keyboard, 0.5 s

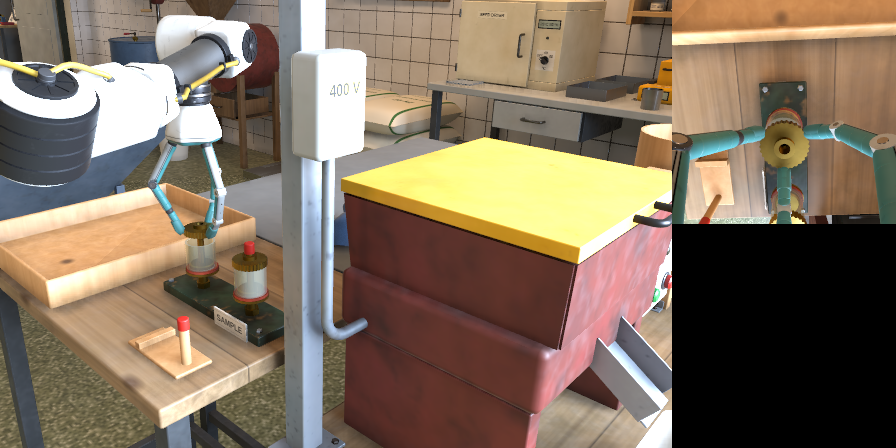R -218 371 951, 0 100 0, 97 0 24, 46, tips 0 -29 198, 26 15 199, -25 15 199. Base. Camera 1348, 1 36 93, 100 -1 0

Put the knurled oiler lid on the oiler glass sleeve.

> f7 e17 l1 x15
